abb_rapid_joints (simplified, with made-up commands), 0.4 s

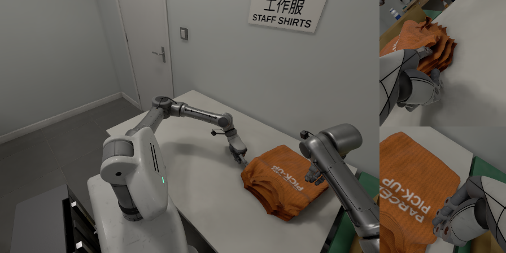R joints 79 49 -52 105 78 -101 69, 647 -133 198, -34 1 -94, 94 0 -34, 0, tips 17 43 134, 25 54 135, 6 54 134, -11 55 131. L joints 63 65 -64 106 115 -52 -47, 600 180 13, 0 -11 -99, -2 99 -11, 0, tips 27 -86 102, 29 -155 104, 6 -43 72, -11 -40 63. Torso joints 595. Base. Camera 52 -257 792, 40 67 -63, 85 -53 -2
T_ROB_R: MoveAbsJ [79.1,48.6,-51.6,105.4,77.8,-101.5,69.0], v10, fine, tool0;
T_ROB_R: g_MoveTo 0.0;
T_ROB_R: Set_thumb [17.3,42.8,133.6];
T_ROB_R: Set_index [24.8,54.2,135.2];
T_ROB_R: Set_middle [6.3,54.0,134.4];
T_ROB_R: Set_ring [-11.5,55.3,131.1];
T_ROB_L: MoveAbsJ [63.4,65.0,-64.3,106.3,114.7,-51.9,-46.6], v10, fine, tool0;
T_ROB_L: g_MoveTo 0.0;
T_ROB_L: Set_thumb [27.3,-85.9,102.2];
T_ROB_L: Set_index [29.0,-155.3,104.2];
T_ROB_L: Set_middle [5.6,-43.4,72.0];
T_ROB_L: Set_ring [-10.7,-40.3,63.4];
Set_torso [594.6];
Set_base [0.0,0.0,0.0];

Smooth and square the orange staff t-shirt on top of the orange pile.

T_ROB_R: MoveAbsJ [79.3,48.6,-51.5,105.2,78.0,-101.6,68.9], v10, fine, tool0;
T_ROB_R: Set_thumb [16.6,44.2,132.9];
T_ROB_R: Set_index [24.7,52.1,134.8];
T_ROB_R: Set_middle [5.9,53.7,134.5];
T_ROB_L: MoveAbsJ [62.6,65.6,-63.0,105.4,119.1,-50.8,-50.0], v20, fine, tool0;
T_ROB_L: Set_thumb [27.0,-85.8,102.5];
T_ROB_L: Set_index [29.2,-155.3,104.0];
T_ROB_L: Set_middle [5.6,-42.9,70.6];
T_ROB_L: Set_ring [-10.6,-40.4,63.3];
Set_torso [592.0];
